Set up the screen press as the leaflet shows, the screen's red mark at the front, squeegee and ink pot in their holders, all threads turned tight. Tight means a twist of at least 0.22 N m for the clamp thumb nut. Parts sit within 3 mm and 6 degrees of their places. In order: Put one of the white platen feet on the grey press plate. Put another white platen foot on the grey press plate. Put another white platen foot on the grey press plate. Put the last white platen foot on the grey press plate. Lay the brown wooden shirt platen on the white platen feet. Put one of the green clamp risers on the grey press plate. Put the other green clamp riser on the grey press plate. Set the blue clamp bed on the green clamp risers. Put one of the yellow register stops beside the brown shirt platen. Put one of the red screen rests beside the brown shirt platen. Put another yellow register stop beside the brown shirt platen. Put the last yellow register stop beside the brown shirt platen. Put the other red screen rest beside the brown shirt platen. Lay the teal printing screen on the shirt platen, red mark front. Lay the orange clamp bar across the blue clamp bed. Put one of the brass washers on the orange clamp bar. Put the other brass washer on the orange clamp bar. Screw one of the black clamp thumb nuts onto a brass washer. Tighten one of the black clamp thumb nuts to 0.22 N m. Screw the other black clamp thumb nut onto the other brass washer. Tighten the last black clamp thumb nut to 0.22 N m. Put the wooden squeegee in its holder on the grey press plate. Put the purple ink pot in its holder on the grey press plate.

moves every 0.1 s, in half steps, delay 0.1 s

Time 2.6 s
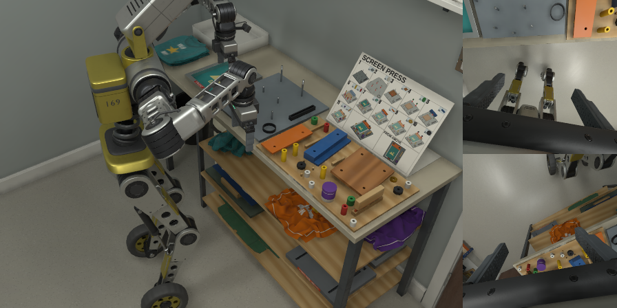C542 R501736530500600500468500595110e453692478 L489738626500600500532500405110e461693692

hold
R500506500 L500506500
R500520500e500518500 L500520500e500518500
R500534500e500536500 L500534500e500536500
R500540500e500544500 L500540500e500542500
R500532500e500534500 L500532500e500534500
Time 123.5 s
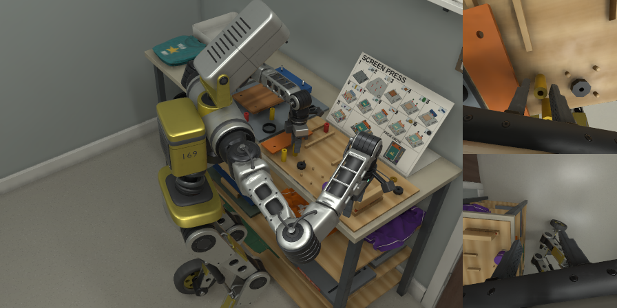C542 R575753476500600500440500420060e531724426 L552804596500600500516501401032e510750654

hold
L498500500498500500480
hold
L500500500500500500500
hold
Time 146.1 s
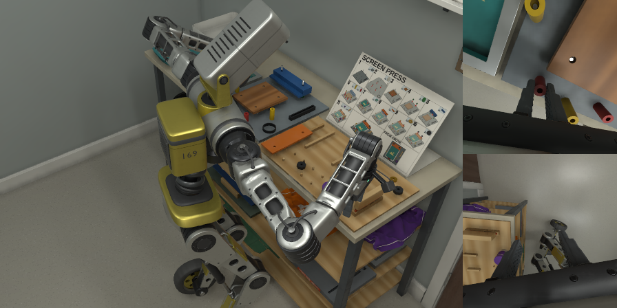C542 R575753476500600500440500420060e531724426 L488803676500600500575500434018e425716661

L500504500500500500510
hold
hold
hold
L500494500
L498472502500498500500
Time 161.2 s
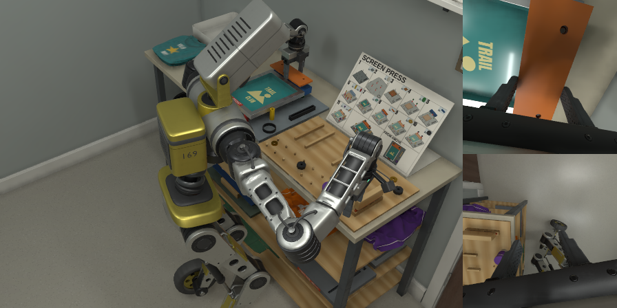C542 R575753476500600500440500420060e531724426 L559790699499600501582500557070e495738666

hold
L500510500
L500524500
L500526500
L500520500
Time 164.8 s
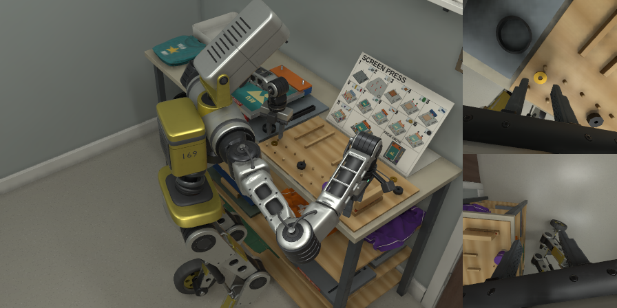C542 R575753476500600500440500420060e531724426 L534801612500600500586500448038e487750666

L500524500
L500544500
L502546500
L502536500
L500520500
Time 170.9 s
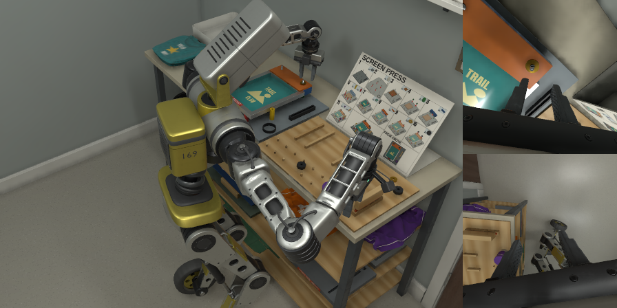C542 R575753476500600500440500420060e531724426 L572783681500600501591500459038e502736663

L518512449498478500500
L510518471498488500500
L503514487
L501506496500498500500
hold
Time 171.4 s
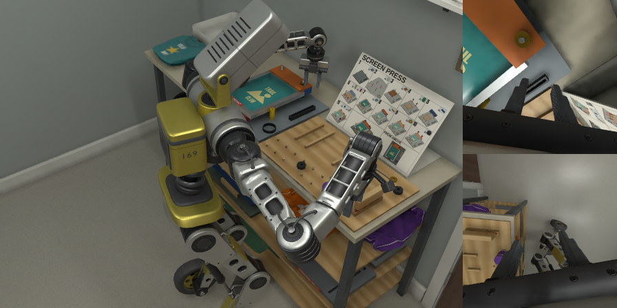C542 R575753476500600500440500420060e531724426 L575785672500600500596500472038e504738662

L500500500
B500500499
B500500494
B500500484
B500500472
R500500498 L502500500 B500500461
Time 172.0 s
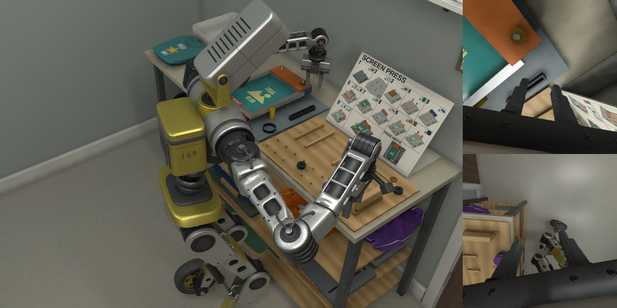C542 R574753474500600500439500421060e529724424 L577786670500600500596500471038e506738661

L502500498 B500500451
R500500498 L502498498 B500500441
L502498498 B500500434
R498500498 B500500428
B500500424
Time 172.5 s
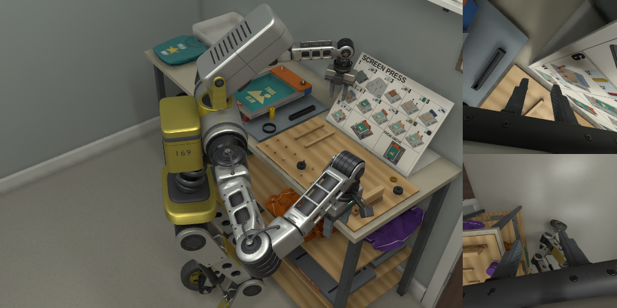C542 R559753455500600500425500434060e505724416 L600785647500600500588500453038e529738652

L500500500 B500500422
B500500421
B500500422
B500500425
B500500430
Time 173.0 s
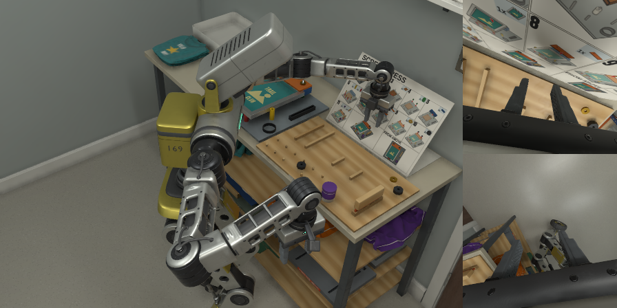C542 R530753434500600500409500458060e467724412 L625785605500600500571500429038e558738631

B500500436
B500500444
B500500453
R502500500 L500500502 B500500464
B500500475
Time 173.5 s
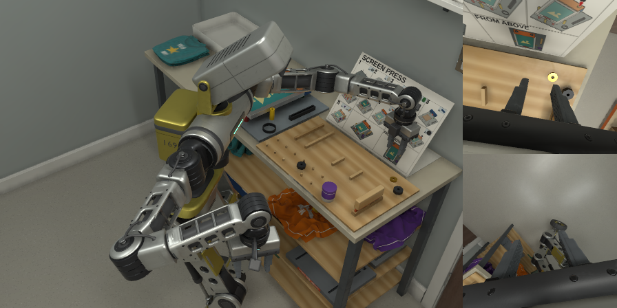C542 R504753424500600500402500480060e438724416 L635785569500600500553500415038e576738609

R502500502 B500500487
R502500502 L499500504
hold
hold
hold
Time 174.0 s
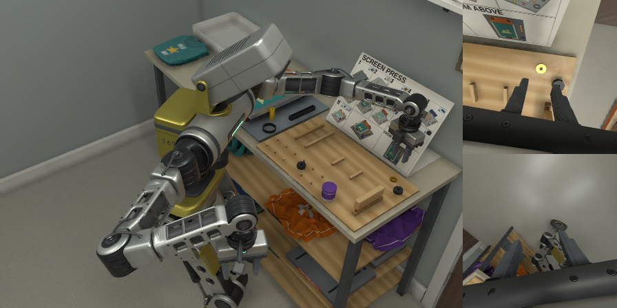C542 R499753423500600500401500485060e432724418 L636785563500600500549500413038e578738605

L500522498
L500546498
L501560496
L501560494
L501548496500502500500
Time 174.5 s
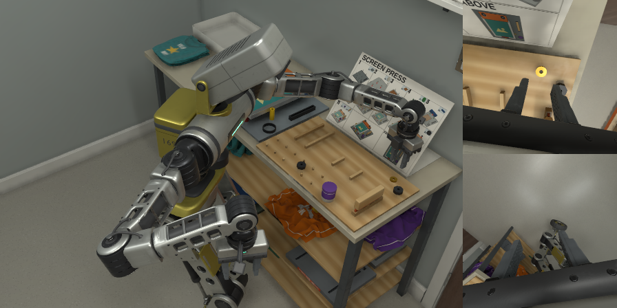C542 R499753423500600500401500485060e432724418 L636793562500600500549500413038e578741604

L502532500
L500516500
hold
hold
hold
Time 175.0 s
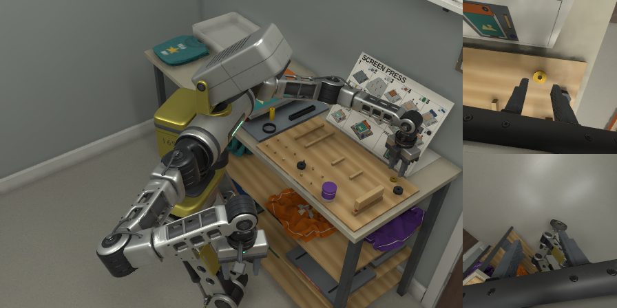C542 R499753423500600500401500485060e432724418 L636801561500600500548500412038e578744603

L500522500
L500544500
L500550500
L502538500
L500522500
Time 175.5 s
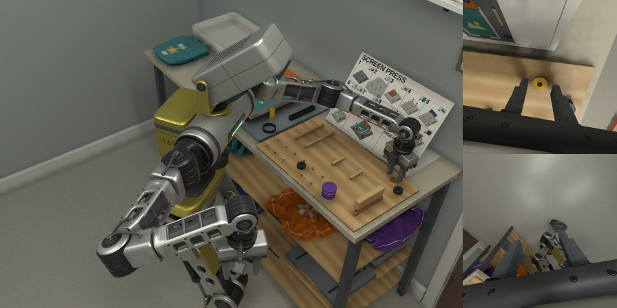C542 R499753423500600500401500485060e432724418 L636809561500600500548500413038e577747602

L500508500
hold
L500500500500500500480
hold
hold
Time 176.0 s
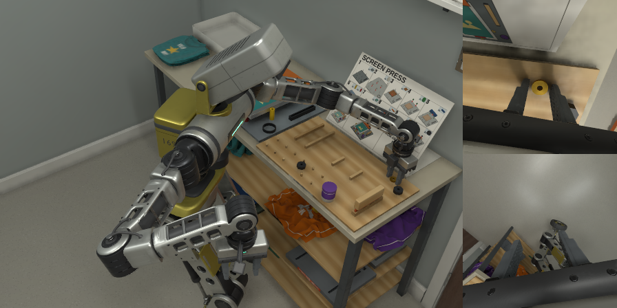C542 R499753423500600500401500485060e432724418 L636811561500600500548500412024e577748602

hold
L500494500
L500468500
L500438502
L495412507500498500500
L490404519500496500500
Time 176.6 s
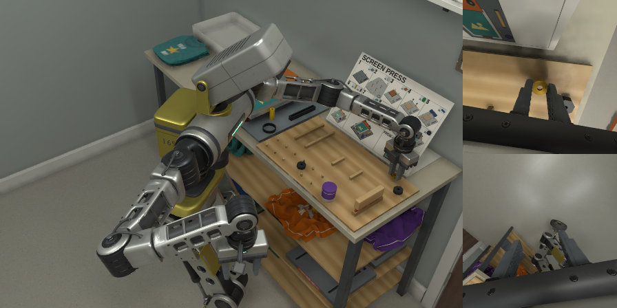C542 R499753423500600500401500485060e432724418 L636804561500600500548500412024e577745603

L477416544500494500500
L461438568500490500500
L451464584500486502500
L447488593500484502500
L445498596500484502500
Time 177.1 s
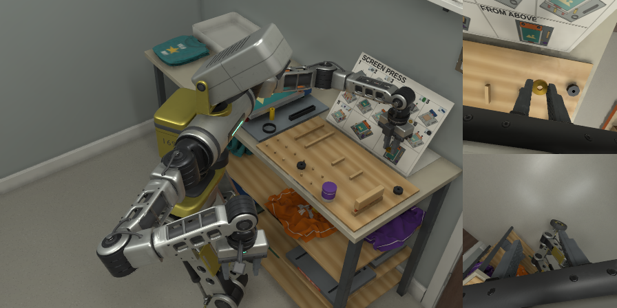C542 R499753423500600500401500485060e432724418 L629785575501600500555500416024e573738620

L445502596500484502500
L445502596498484502500
L445502596498484500500
L445500596500486500500
L445500596500486502500
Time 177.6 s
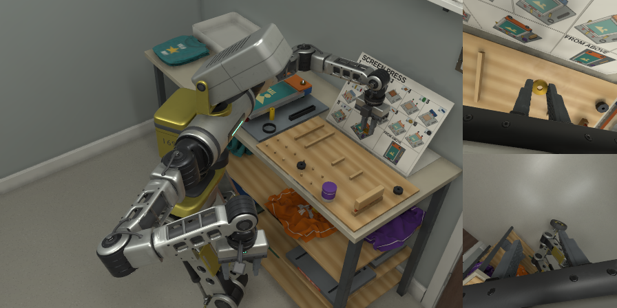C542 R499753423500600500401500485060e432724418 L614785600501600500567499425024e556734643

L447500595500484502500
L447500595500484500500
L445500596500484500500
L445500596500484500500
L445498596500486502500
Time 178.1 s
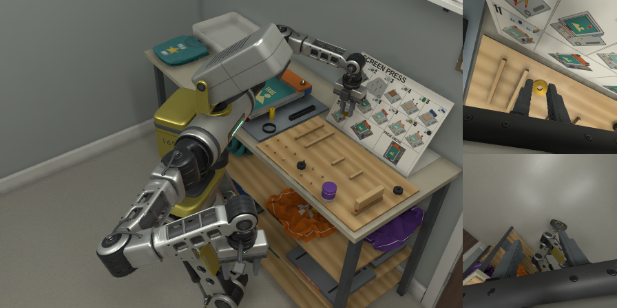C542 R499753423500600500401500485060e432724418 L600785626501600500576500436024e535721657

L447498595500486502500e431462513
L447500595500484500500e432468508
L445500596500484500500e436474506
L445500596502484500500e443478502
L447500595502486500500e451484500
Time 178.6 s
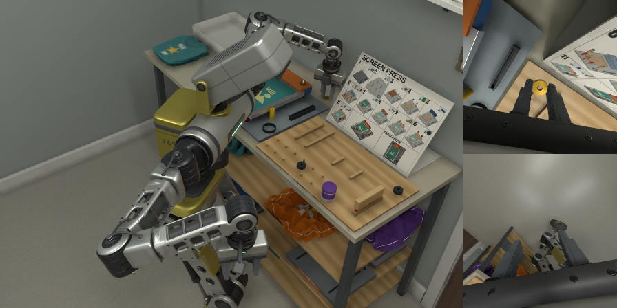C542 R499753423500600500401500485060e432724418 L585785652500600500585500447024e516711660

L447500595500486502500
L445498596500484500500
L445500596500484500500
L445500594500484500500
L447500595500484502500
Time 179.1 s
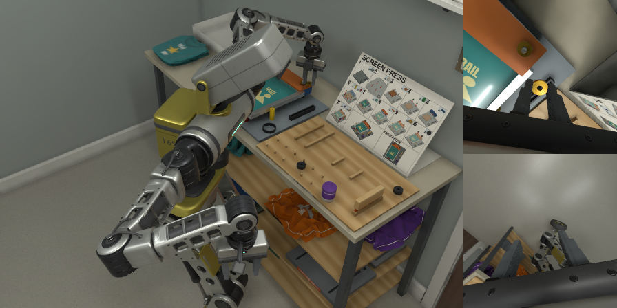C542 R499753423500600500401500485060e432724418 L571785678500600500591500460024e504708660

L447500595502486502500
L447500595502486500500e491518504
L445500594502484500500
L448500589500484500500
L454500582500486500500
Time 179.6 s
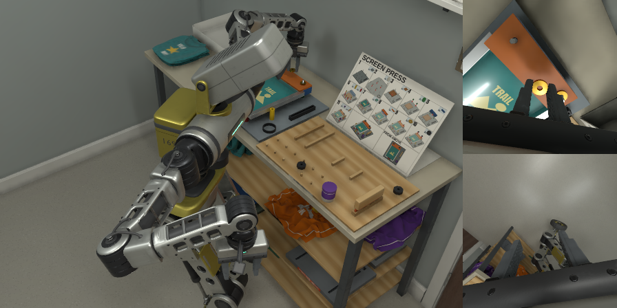C542 R499753423500600500401500485060e432724418 L557785703500600500596500473024e501711660

L464500563502490502500
L476500542502494502500
L490498521
L497498507
L500500500
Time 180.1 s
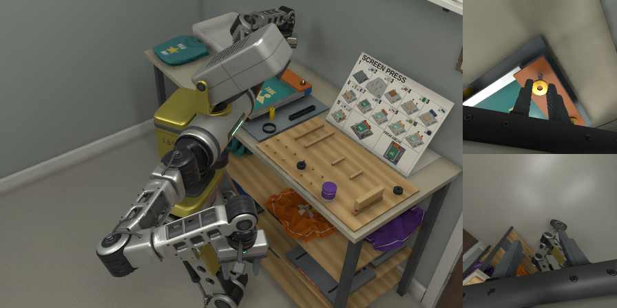C542 R499753423500600500401500485060e432724418 L548785718500600500598500481024e506715661

hold
L500502500
L500508502
L502516502
L502520502
L502520502
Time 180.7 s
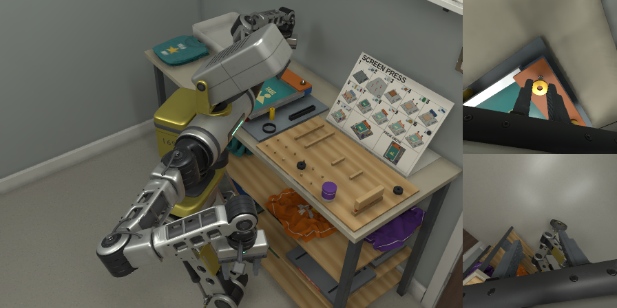C542 R499753423500600500401500485060e432724418 L549787718500600500598500481024e506716661

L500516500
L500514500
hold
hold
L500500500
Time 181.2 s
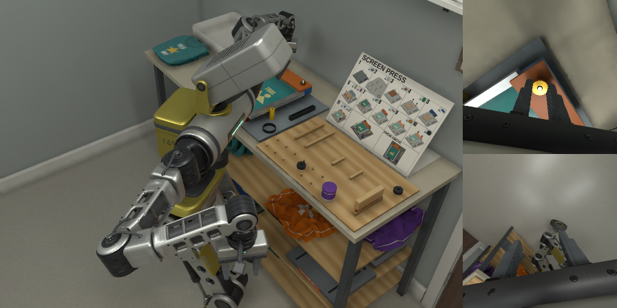C542 R499753423500600500401500485060e432724418 L549791718500600501598500481024e507718662

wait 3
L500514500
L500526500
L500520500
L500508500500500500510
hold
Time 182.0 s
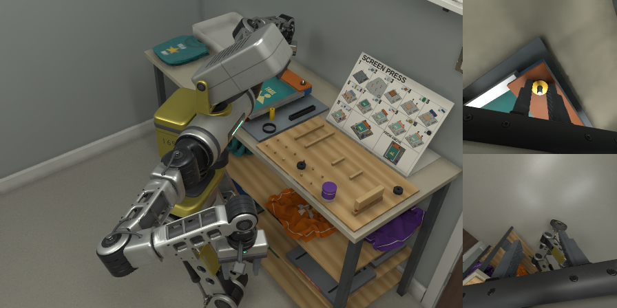C542 R499753423500600500401500485060e432724418 L549794718500600500598500481024e508720662

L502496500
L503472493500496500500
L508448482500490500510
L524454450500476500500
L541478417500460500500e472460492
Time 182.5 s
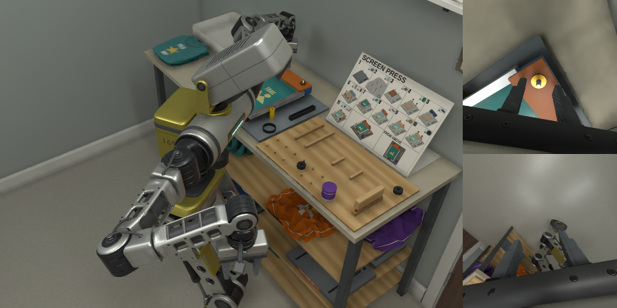C542 R499753423500600500401500485060e432724418 L550789716500600500599500484044e506716661

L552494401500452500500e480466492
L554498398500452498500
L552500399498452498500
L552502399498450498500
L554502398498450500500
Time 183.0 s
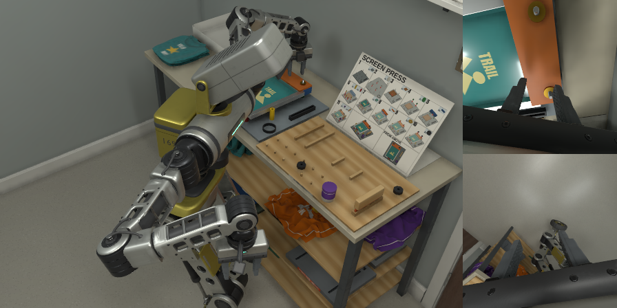C542 R499753423500600500401500485060e432724418 L562786692500600501597500524044e502706659

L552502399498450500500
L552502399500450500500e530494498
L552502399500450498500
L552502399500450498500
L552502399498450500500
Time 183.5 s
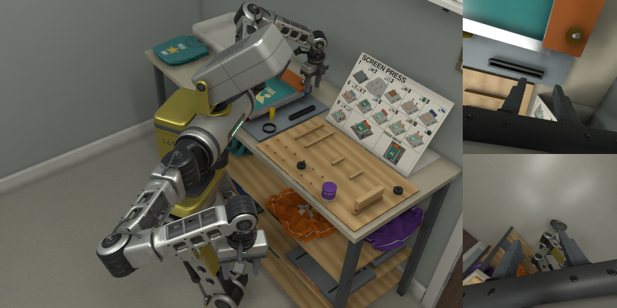C542 R499753423500600500401500485060e432725418 L575786667500600501579500561044e510703658

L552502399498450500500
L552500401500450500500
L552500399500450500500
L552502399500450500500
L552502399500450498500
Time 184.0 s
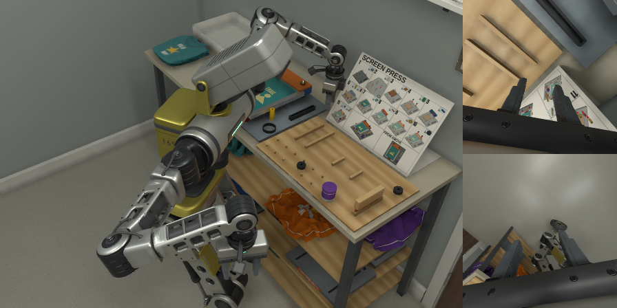C542 R499753423500600500401500485060e432724418 L590786637500600500540500592044e525708658

L552502401500450498500
L552502401498450500500
L554502398498450500500
L554502398500450500500e584590445
L552502399500450500500
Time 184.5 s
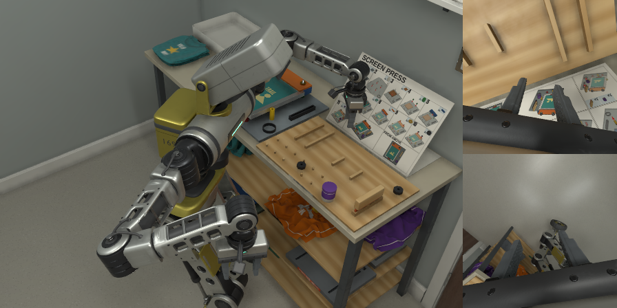C542 R499753423500600500401500485060e432724418 L604787610500600500496500600044e545729652

L552500399500452498500
L552502399500452498500
L552502399500450500500
L551502397500450500500
L552502399502452500500
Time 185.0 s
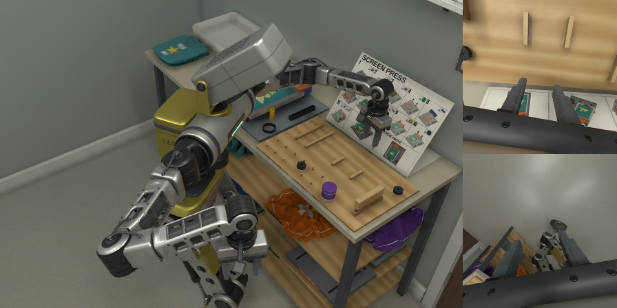C542 R499753423500600500401500485060e432724418 L617787583500600500452500588044e565745630

L552502399500452498500
L552506399500452498500
L551512403500452498500
L545532415500458500500
L536550431500466498500
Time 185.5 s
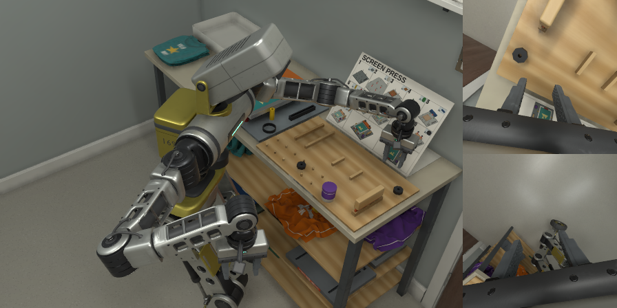C542 R499753423500600500401500485060e432724418 L631788556500600500418500558044e577748601

L522554460500480498500
L511546485
L504528499
hold
hold
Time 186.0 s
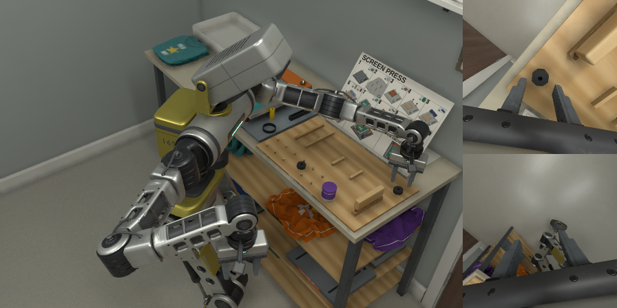C542 R499753423500600500401500485060e432724418 L636799546500600500410500544044e578749588

hold
hold
hold
L500500502
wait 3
L498524498500486500500
L498548498500474500500
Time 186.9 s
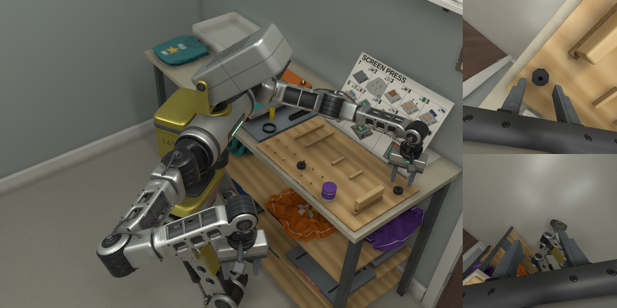C542 R499753423500600500401500485060e432724418 L636800546500600500410500544044e578749589

L498554498500482500500
L500542498500494500500
L500524500
L500508500500500500480
hold
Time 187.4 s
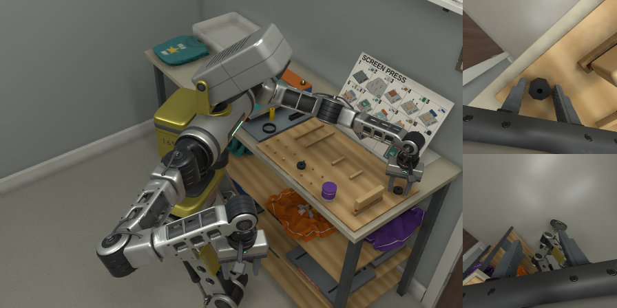C542 R499753423500600500401500485060e432724418 L636810546500600500406500533044e576753587

hold
hold
L500494500
L500468500
L500438502
L498412509500496500500
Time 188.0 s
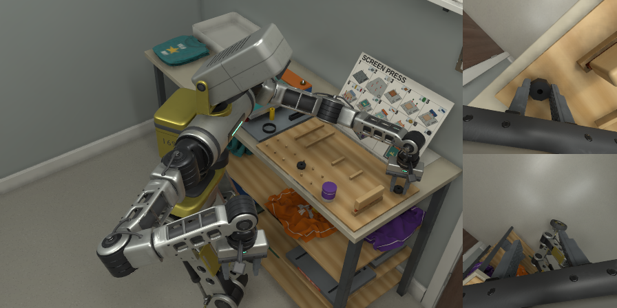C542 R499753423500600500401500485060e432724418 L636808546500600500406500533031e577752587

L494404518500492500500
L485416546500482500500
L477438574500472502500
L471466594500464502500
L469488603500460502500e474502598
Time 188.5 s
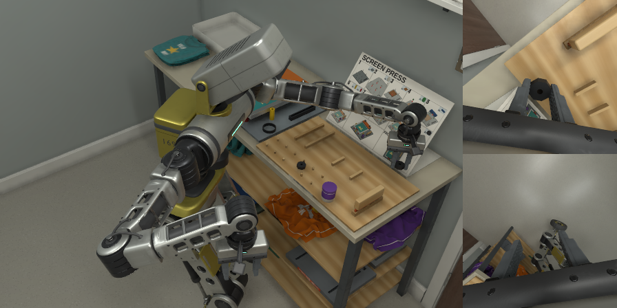C542 R499753423500600500401500485060e432724418 L633786555501600500402501521031e578747599

L467498605500458502500e466498599
L467502605498458502500
L467502605498458500500
L467502605500460500500
L471500600500462502500
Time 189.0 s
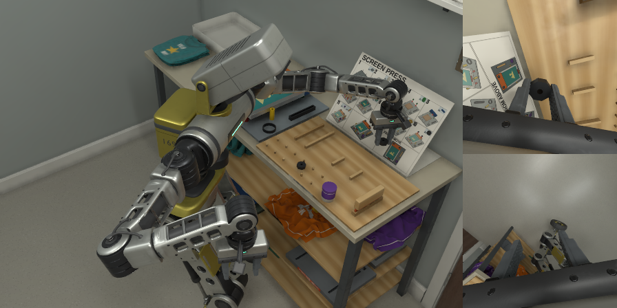C542 R499753423500600500401500485060e432725418 L625784583501600499402500483031e568746625

L473500592500464502500
L480500570500472500500
L485500546500482500500
L492500522
hold
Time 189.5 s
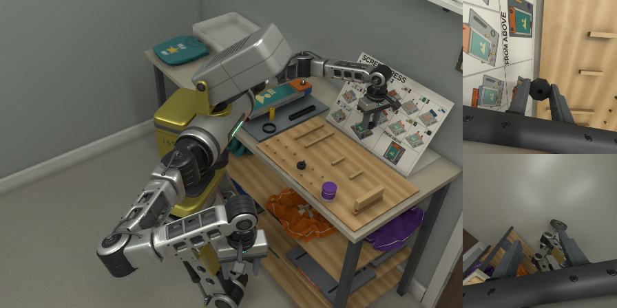C542 R499753423500600500401500485060e432725418 L619784604500600500410500456031e557742640

hold
hold
B500500504
B500500514
B500500530
R502500502 L498500502 B500500545
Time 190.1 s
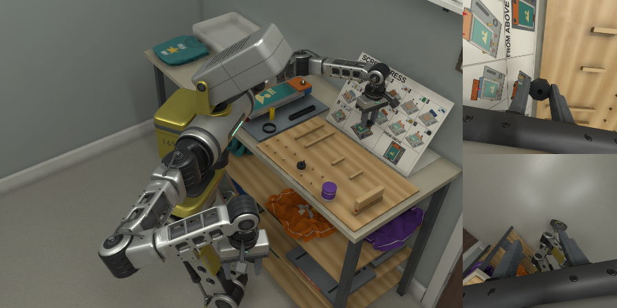C542 R501753423500600500401500483060e434725417 L617784607500600500411500454031e555741642

L499500504500498500500 B500500557
B500500565
B500500570
B500500572
B500500569
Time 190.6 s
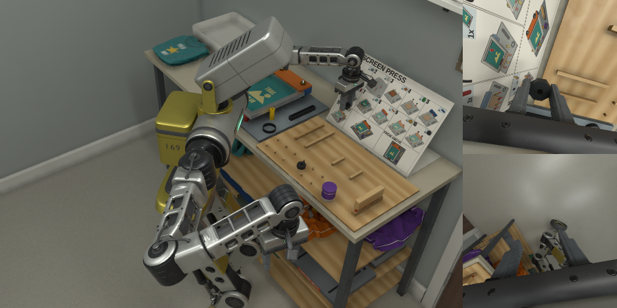C542 R526753432500600500407500463060e462724412 L600784637500600500424500435031e532741658

B500500563
R500500500 B500500554
B500500541
B500500526
R500500498 L502500498 B500500511
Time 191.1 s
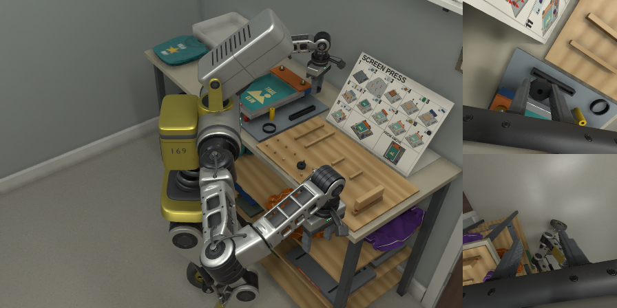C542 R548753446499600500418500443060e491724413 L577784662500600500439500420031e505741668

L503500497
R498500498 L502500498
hold
hold
hold
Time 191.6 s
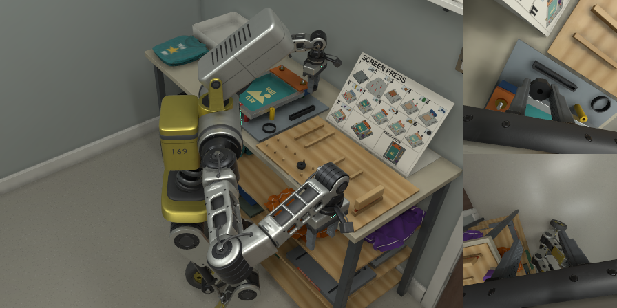C542 R550753448500600500419500442060e493725413 L575784664500600500441500419031e503741669

hold
L494500522500494500500
L488500548500486500500
L482500569500478500500
L480500580500474500500
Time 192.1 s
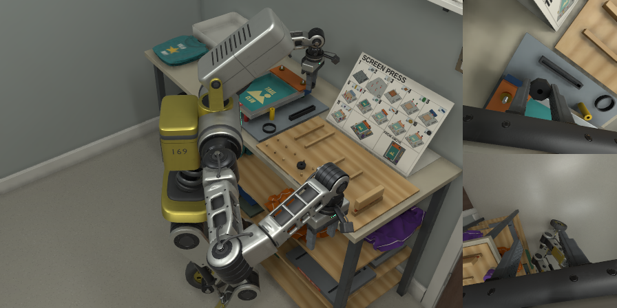C542 R550753448500600500419500442060e493725413 L573785670500600500447500415031e502740669

L480498580500476500500
L482500569500480500500
L487500552502484500500
L493500532502490500500
L497500515
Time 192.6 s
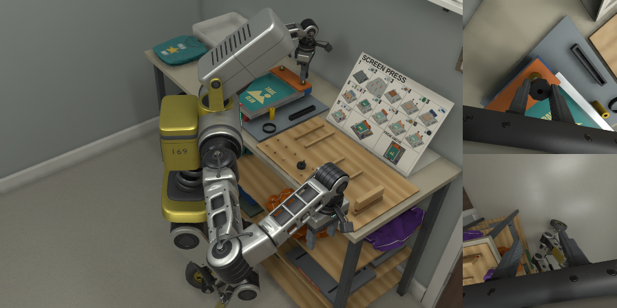C542 R550753448500600500419500442060e493725413 L569785688500600500464500407031e499738670

L499500504500498500500
hold
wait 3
L502500498
hold
hold
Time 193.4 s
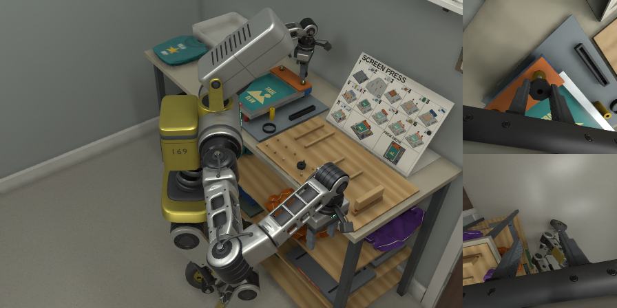C542 R550753448500600500419500442060e493725413 L568785689500600500465500406031e499738670

hold
L500510502
L501520504
L500524502
L500520500
